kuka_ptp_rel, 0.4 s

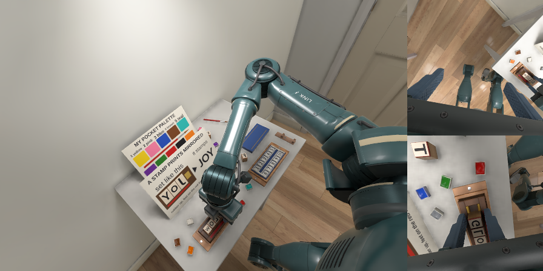R joints 97 45 -108 128 -94 76 19, 336 -147 38, -1 1 -100, -89 45 1, 33. L joints 118 39 -93 107 -65 97 -110, 394 134 252, 0 0 -100, 0 -100 0, 110. Torso joints 320. Base. Camera 291 24 623, 23 -59 -77, -96 -26 -8

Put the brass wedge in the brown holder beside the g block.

R: PTP_REL {A1 4.01, A2 3.40, A3 3.12, A4 1.18, A5 5.72, A6 3.57, A7 -2.99}
L: PTP_REL {A1 0.02, A2 -0.02, A3 0.00, A4 0.03, A5 0.01, A6 -0.01, A7 0.05}
